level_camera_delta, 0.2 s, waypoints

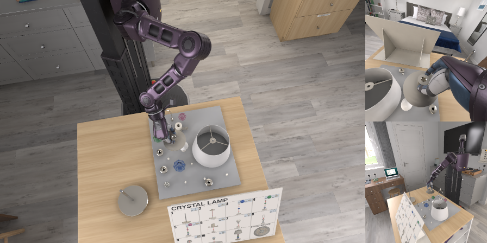R -66 1023 405, 47 88 -5, -11 0 -99, 13, tips 13 21 104, 13 56 105, 5 37 52, -9 35 47, -19 35 43. Base. Camera 1248, -3 91 42, 100 3 0

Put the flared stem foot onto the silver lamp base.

R463485457500506500487t501514496i502487496m500500500r500500500l500500500 B500500500
